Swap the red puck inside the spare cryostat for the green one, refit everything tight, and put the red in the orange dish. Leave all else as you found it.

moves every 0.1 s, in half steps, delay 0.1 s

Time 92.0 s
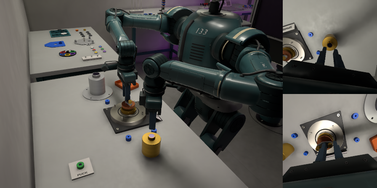C531 R488629454500600500475500597022e469561526 L512620399500600500492500400023e574563355

R498500500500612500500
R500500500500612500500e502488498
R500500500500612500500
R500500500500612500500
R500500500500612500500
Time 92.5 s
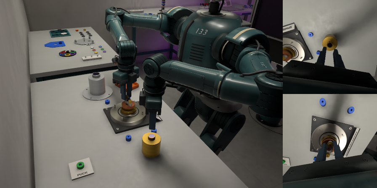C531 R488629454500600500572500570022e470560526 L512620399500600500492500400023e574563355

R500500500498612500500
R500500500498612500500
R500500500500612498500
R500500500500610498500e502488498
R500500500500612500500
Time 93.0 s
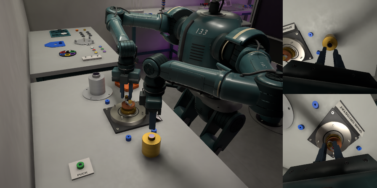C531 R488629454500600500596500473022e470559526 L512620399500600500492500400023e574563355

R500498500500612500500
R500500500500612498500
R500500500500612498500
R500500500500612500500
R500500500500612500500
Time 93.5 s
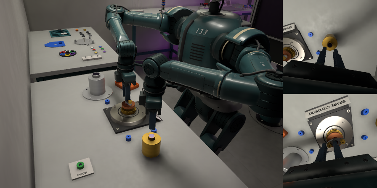C531 R488629454501600500525500403022e470557526 L512620399500600500492500400023e574563355

R500500500500612500500e502486500
R500500500500606500500
R502500500500564498500
R502500500500512498478
R500500500500454500500
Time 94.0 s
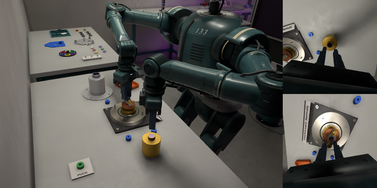C531 R488629454500600500440500420022e470555525 L512620399500600500492500400023e574563355

R500500500500410502500
R498500498500390502500
R498500498500388500500
R498500498498386500500e500502500
R498500496498388502500 L500500498
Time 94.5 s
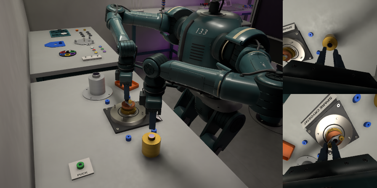C531 R488629455501600500510500401013e470557526 L512620399500600500492500400023e574563355

R498500496498386502500
R498500496498386500500
R498500496498388500500
R498500496498386502500
R500500496498386502500
